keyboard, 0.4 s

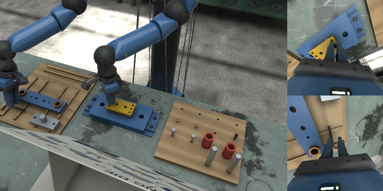R -524 805 659, -12 94 -32, -34 -34 -88, 20. L -125 783 658, 0 100 0, -40 0 91, 13. Base. Camera 842, 1 75 66, 100 -1 0

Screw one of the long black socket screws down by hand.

L> e6 x13
